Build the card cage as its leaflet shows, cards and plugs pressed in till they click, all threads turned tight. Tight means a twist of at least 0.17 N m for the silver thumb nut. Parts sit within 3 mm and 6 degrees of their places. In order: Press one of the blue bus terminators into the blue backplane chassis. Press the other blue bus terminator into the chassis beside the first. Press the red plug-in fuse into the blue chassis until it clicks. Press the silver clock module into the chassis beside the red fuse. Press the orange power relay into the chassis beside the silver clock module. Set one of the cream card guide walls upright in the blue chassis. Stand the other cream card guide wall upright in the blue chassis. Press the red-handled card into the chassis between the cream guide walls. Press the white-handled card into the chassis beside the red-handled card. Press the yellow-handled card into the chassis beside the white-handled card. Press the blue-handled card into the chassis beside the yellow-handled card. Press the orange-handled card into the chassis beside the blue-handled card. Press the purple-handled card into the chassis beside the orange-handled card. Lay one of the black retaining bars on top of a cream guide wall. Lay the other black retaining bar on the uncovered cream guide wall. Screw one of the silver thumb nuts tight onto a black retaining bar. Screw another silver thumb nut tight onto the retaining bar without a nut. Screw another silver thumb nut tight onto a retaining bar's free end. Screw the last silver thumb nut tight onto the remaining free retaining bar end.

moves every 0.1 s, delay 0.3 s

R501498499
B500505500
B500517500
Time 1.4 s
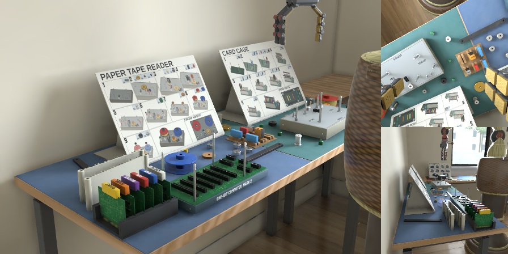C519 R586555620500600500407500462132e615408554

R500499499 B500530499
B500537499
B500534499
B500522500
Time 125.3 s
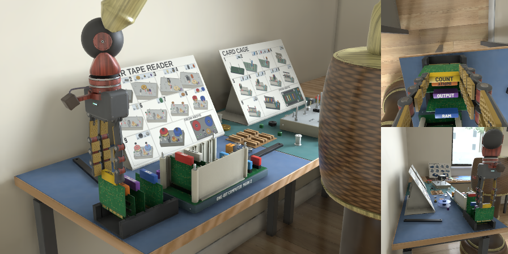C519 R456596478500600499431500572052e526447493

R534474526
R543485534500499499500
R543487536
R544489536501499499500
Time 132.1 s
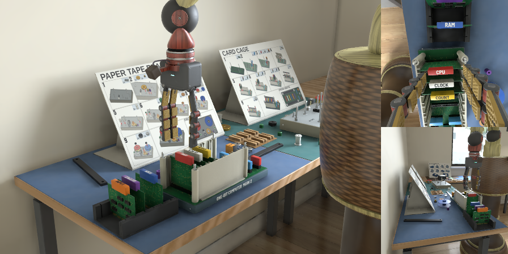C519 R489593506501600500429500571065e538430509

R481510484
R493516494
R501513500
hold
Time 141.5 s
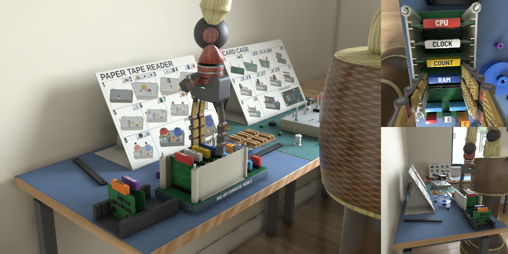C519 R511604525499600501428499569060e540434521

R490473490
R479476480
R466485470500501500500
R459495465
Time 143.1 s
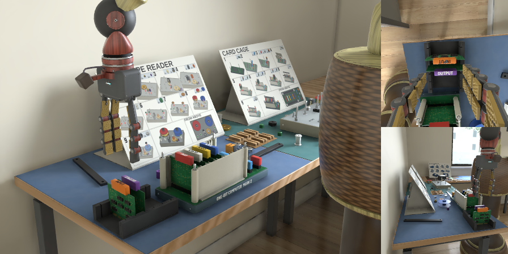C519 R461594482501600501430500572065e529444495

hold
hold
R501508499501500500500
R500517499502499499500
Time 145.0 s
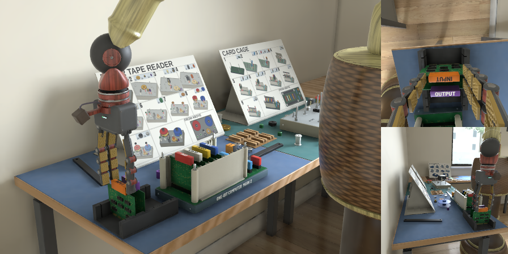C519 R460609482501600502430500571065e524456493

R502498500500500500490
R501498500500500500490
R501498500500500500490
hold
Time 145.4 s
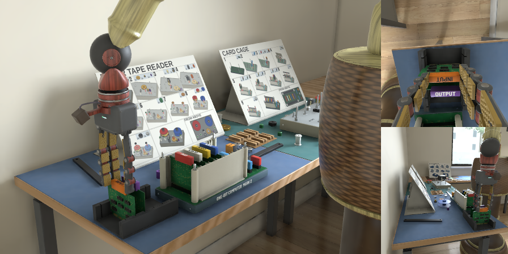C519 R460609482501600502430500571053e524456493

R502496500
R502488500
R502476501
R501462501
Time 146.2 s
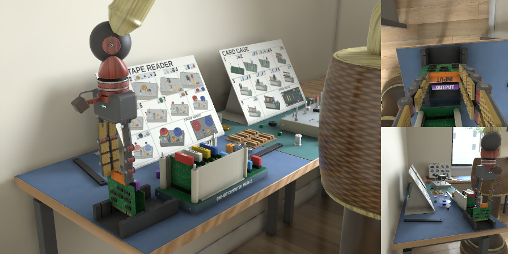C519 R460599482501600502430500571052e528446494

R508467507500474499500
R513476510500471500500
R516481513500471500500
R519487515500471500500
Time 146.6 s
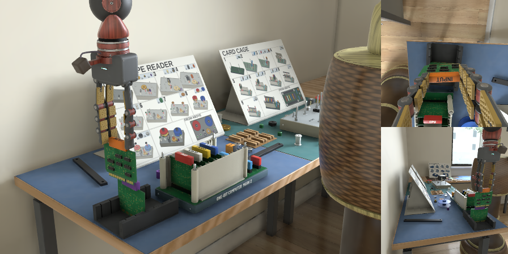C519 R462581483501600502417500555052e535435496

R520491517500471500500
R521496517501472500500
R520498516501472500500
R520499516500471499500
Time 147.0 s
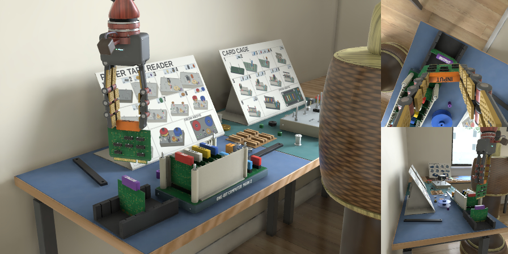C519 R468574488500600501401499516052e541427500

R519498516500471500500
R519498516500471500500
R519498515500471500500
R519498515500472499500
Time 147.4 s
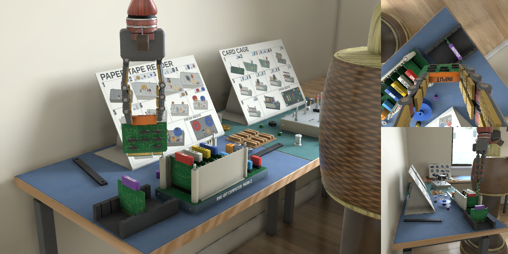C519 R476574495499600501403500475052e545423503

R519498515501472499500
R519498515501471500500
R519498516500471500500
R519498516500471500500
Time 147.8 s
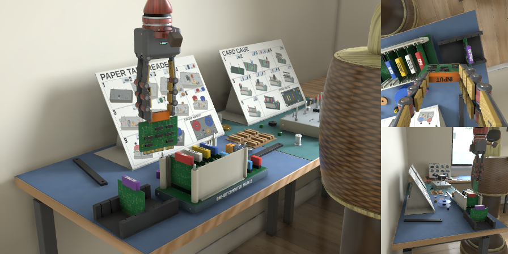C519 R483574502499600500421499438052e548420507

R519497515500471499500
R519497515501471499500
R519498516501472500500
R519498516500472500500
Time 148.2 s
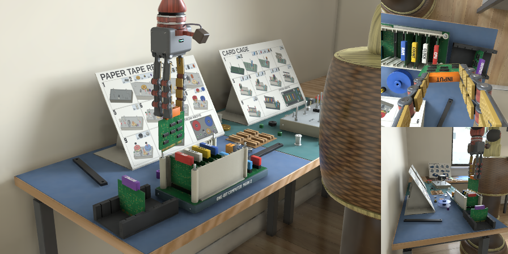C519 R490574508499600500454499411052e552418511

R520497516500471500500
R520496516501471500500
R520497517501471499500
R521497517501471499500
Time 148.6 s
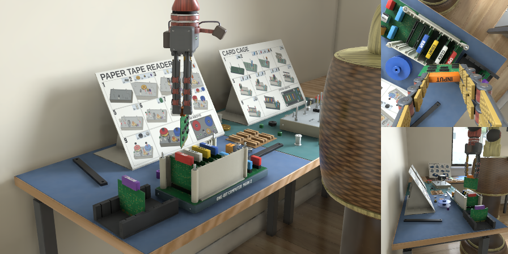C519 R498574514500600499493499400052e556415514

R521498518500471499500
R523498519500471500500
R523501519501472500500
R522507517501475500500
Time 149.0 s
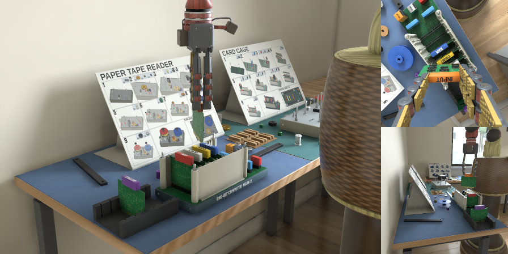C519 R505573521500600500530500405052e559413517

R518515515501479500500
R511520509500488500500
R504520503
R502513500
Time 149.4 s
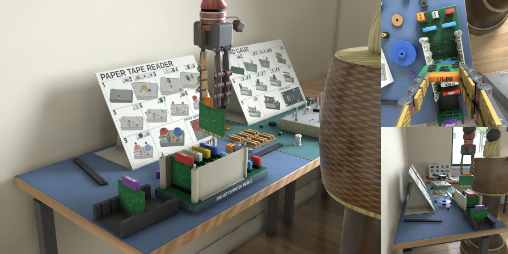C519 R515575529500600500567500426052e561413522

R501503500501500500500
hold
hold
R502502500500499500500
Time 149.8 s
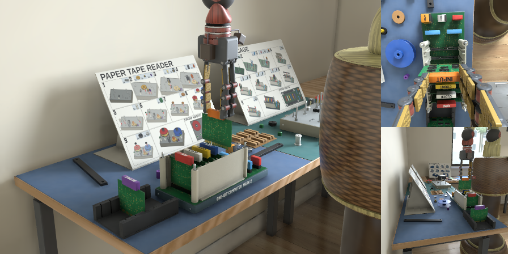C519 R516583530501600500572500431052e557417523

R501507499
R500509499
R500508500500500500500
R502509500
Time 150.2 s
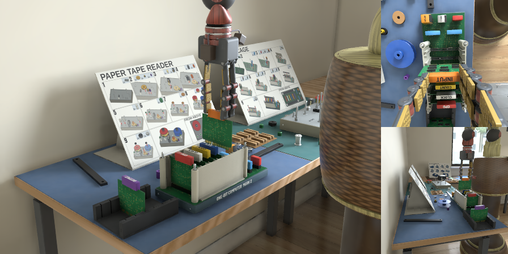C519 R516583530501600501573500432052e556418523

R503512500
R502518500
R501523501
R501523500
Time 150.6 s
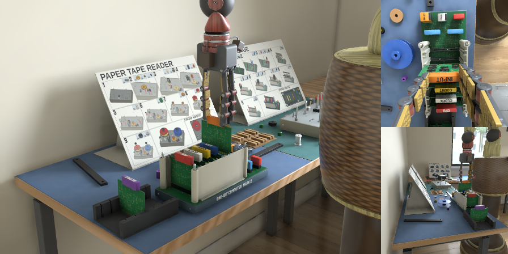C519 R516588530501600501573499432052e553422524

R501519500
R501513500
R502510500
R502507500
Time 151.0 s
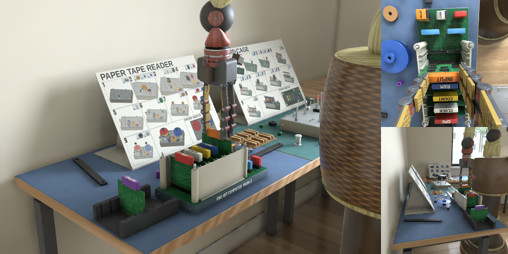C519 R516598530502600500573499432052e546429525

R502507500
R501509500
R501513501
R501514501
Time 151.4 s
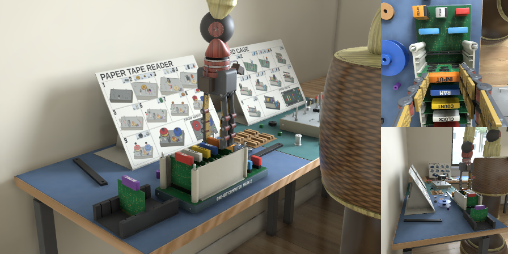C519 R516602530501600501573500432052e544432525

R502514501
R501515501
R501514502
R502512501
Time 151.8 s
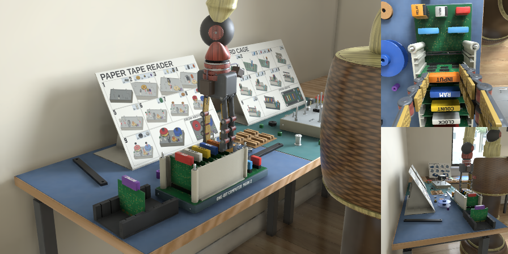C519 R516604530501600501573500432053e543434526

R503510500
R503505500
R502501501
R502500501
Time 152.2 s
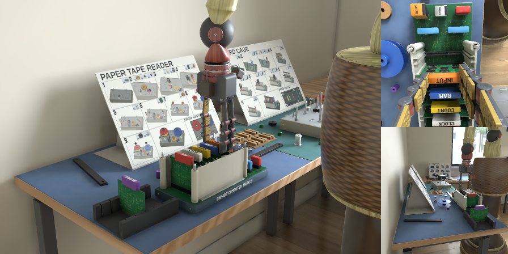C519 R516605530501600501573500432052e542435526

hold
hold
R501498500
R501497500
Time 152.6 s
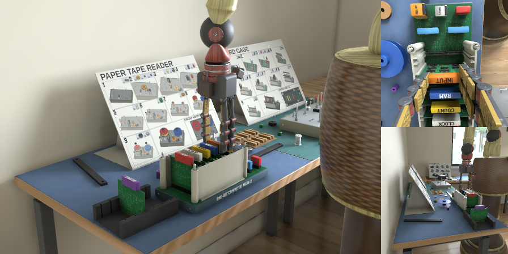C519 R516605530501600500573500432052e543434526

hold
hold
hold
R501498501500499500510
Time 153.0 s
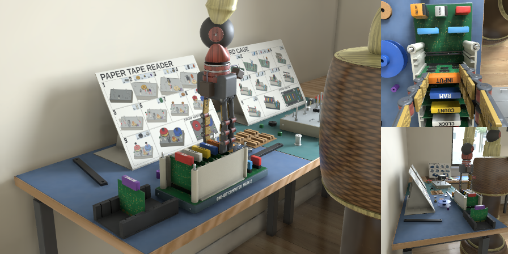C519 R516605530501600501573500432052e543434525

R501498500500499500508
R501498500500500500500
hold
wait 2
R501497500
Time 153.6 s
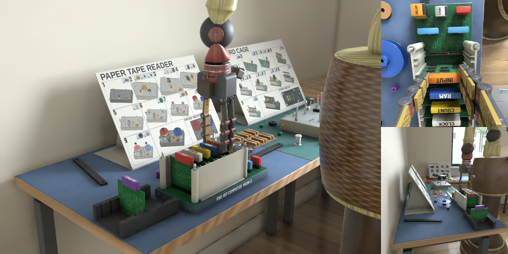C519 R516604530501600501573500431056e543434525

R502488501
R500478499500500500505
R490473490
R479476479
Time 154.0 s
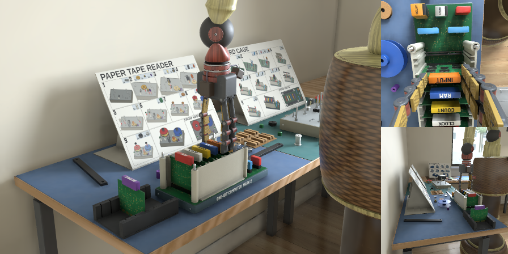C519 R516604530501600501573499432060e543434525

R466486470500501500500
R459495465
R457500463499501500500
R457499463499502501500
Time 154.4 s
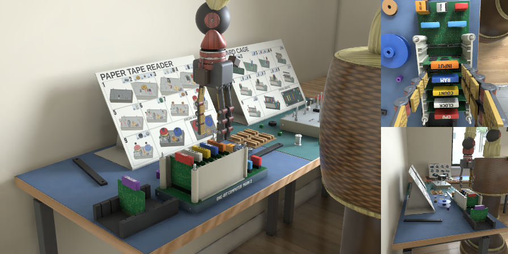C519 R510594525501600501573500432064e546427519

R459496463
R459491462499501501500
R459489462499501501500
R459489463499502501500
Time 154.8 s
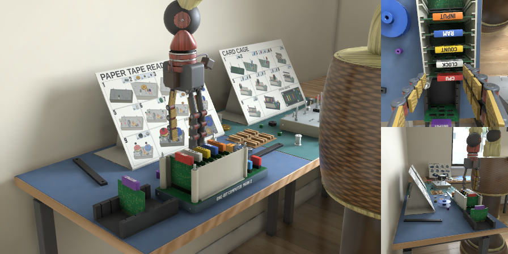C519 R491595509501600501571500430065e540433509

R461495466
R466502471
R480512482
R493516493499500502500
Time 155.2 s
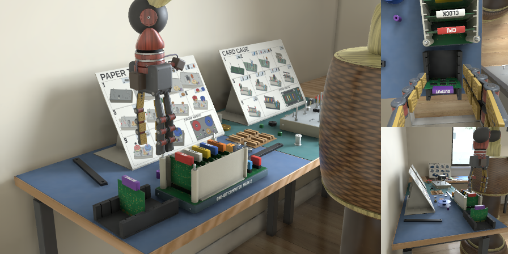C519 R476592495501600501570500429065e536436502

R501512500
hold
hold
hold
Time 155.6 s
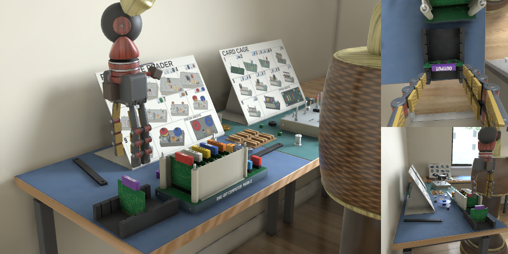C519 R466597487501600500570500428065e531444497

R501508500499500501500
R500517501498500502500
R501521501
R501518501
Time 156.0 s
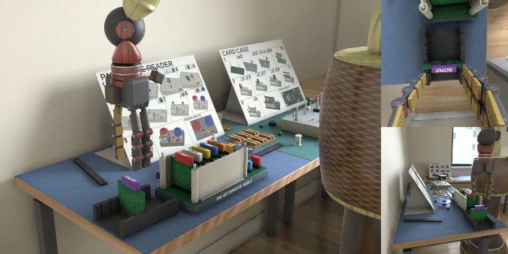C519 R466597487500600500570500428065e530445498

R502515500
R502513500
R501507500
R501501500
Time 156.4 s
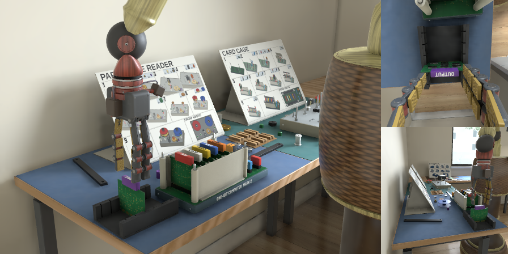C519 R465606487498600498570500428065e527451498

hold
hold
hold
R501498500500500500460
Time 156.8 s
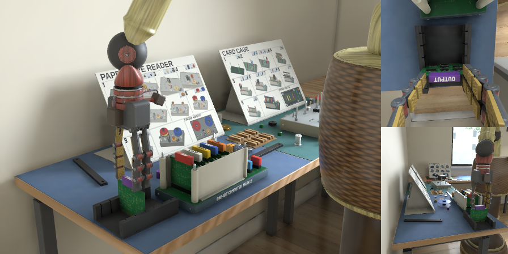C519 R466609487498600498570500428065e527453498

R501498500500500500460
R502498500500500500460
R502498500
hold
R501498500500500501460
R501498500500500501490
R501498500500500500490
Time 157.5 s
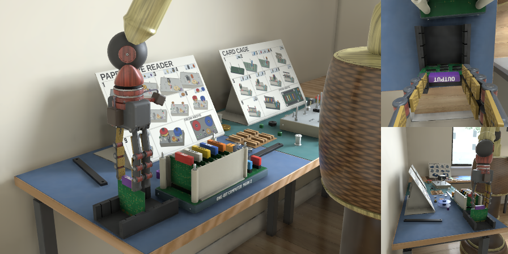C519 R466609487498600498570500428055e527453498

R501498500500500500490
hold
R501496500
R501487500
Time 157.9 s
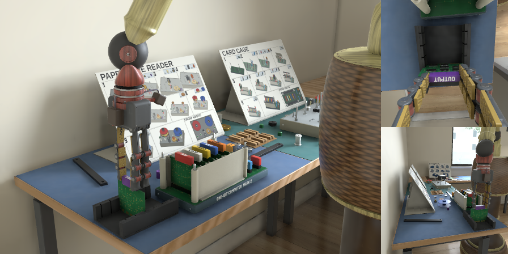C519 R466609487498600498570500428053e527453498

R502475500
R502461501
R503451502
R509447507
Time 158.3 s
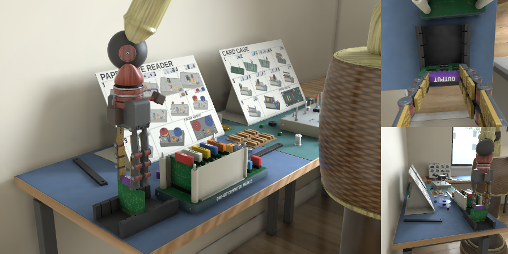C519 R466608487498600498570500428052e527451498

R518451515
R530460524
R537468531500499499500
R542476536501499498500
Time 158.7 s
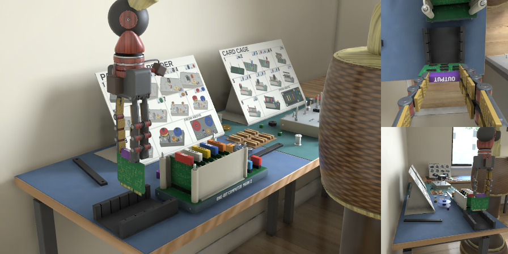C519 R468587489497600498570501428052e538434501

R543481538501499498500
R544490538501499498500
R544496539501499499500
R546499540502499499500
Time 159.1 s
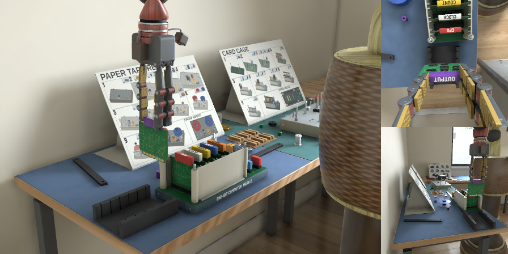C519 R483575502498600498570500429052e550421509

R546499540502499499500
R546498539501499499500
R545500538501499499500
R540506535501499499500
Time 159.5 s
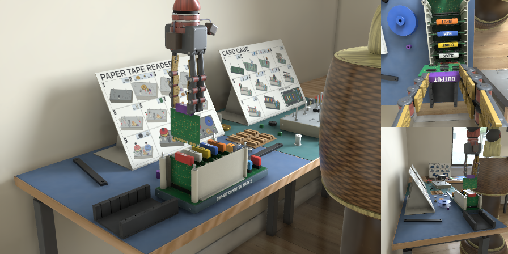C519 R498574516499600499571500430052e557416515

R534514529
R520520517
R508521506
R501513500
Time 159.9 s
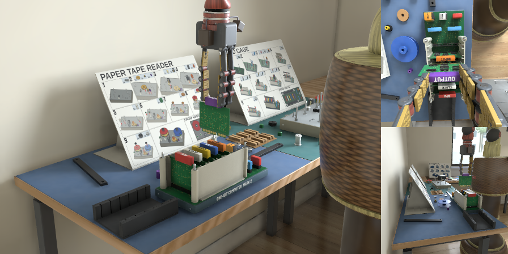C519 R518575533499600499573500431052e565413525

R501504500
hold
hold
hold
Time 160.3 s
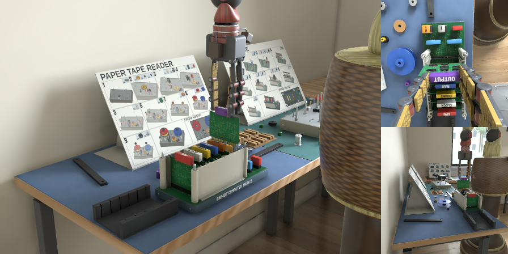C519 R521583535500600500573500431052e561416526

hold
R501503500
R501507500
R501508500
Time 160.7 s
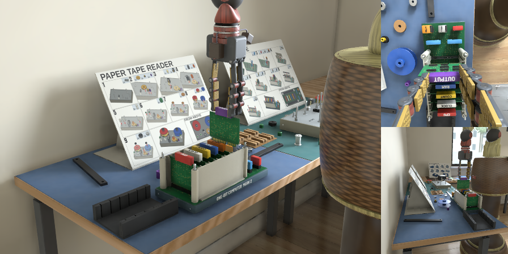C519 R521583536500600500573500431052e561416527

R501507500
R501509500
R502513500
R502519500
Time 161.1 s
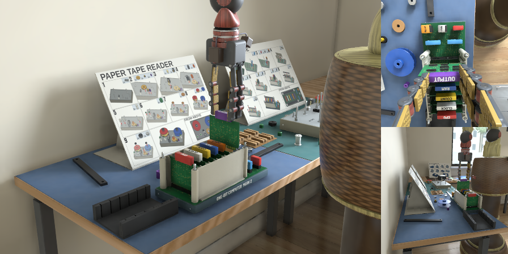C519 R521586536500600500573500431052e558419527

R501523500
R501523500
R501518500
R502512500
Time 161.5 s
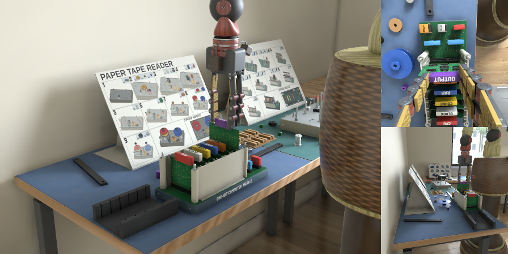C519 R521593536500600500573500431052e553425528

R502509500
R501507500
R501507500
R501509500
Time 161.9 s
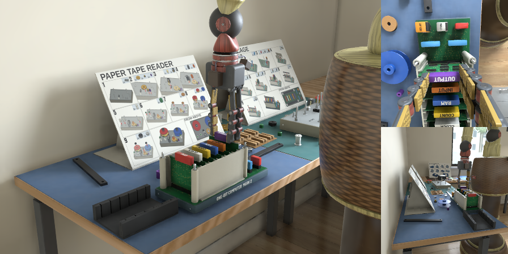C519 R521601536500600500573500431052e549431529

R501513501500500500500
R501517501
R501516501
hold
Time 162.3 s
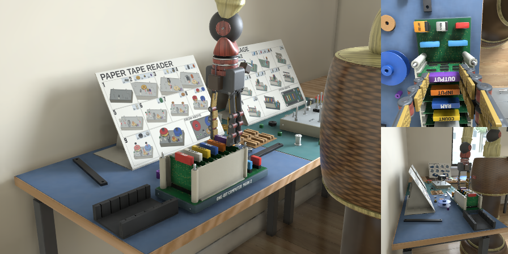C519 R521602535500600500573500431052e547433530

R500513502
R501511501
R502510500
R502505500
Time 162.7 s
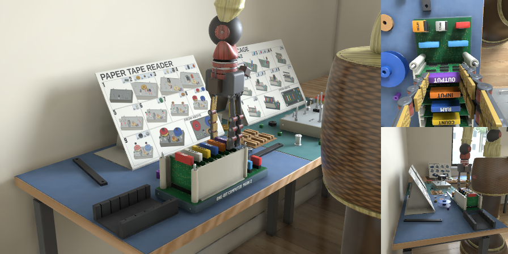C519 R521605535501600499573499431053e546434530

R502500501
hold
R501499501
hold
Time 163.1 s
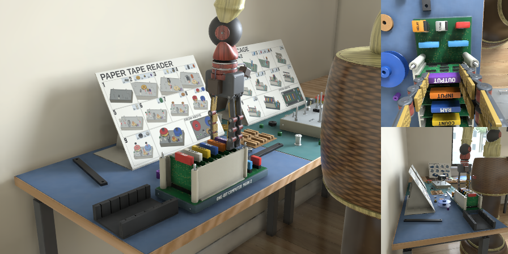C519 R521605535501600500573499431052e546434530

hold
R501498501
R501498500
hold
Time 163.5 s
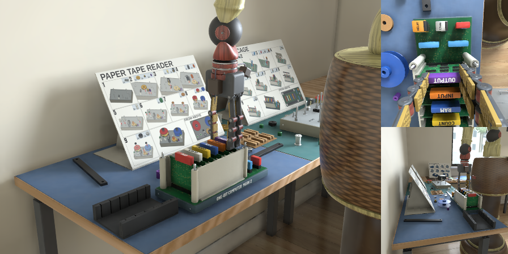C519 R521605535501600500573499431052e546434530

hold
hold
R501499500500500500510
R501499500500500500508e493500503
